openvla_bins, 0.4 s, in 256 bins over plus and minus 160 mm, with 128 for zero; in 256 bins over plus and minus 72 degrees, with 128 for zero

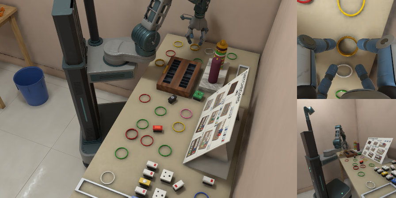R 289 -362 1770, 0 68 73, 87 -35 33, 65, tips 0 -42 157, 42 0 157, 0 42 157, -42 0 157. Base. Camera 1134, 0 -67 -74

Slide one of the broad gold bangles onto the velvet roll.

128 129 130 128 128 128 104 128 128 128 128 128 128 128 128 128 128 128 128 128 128 128
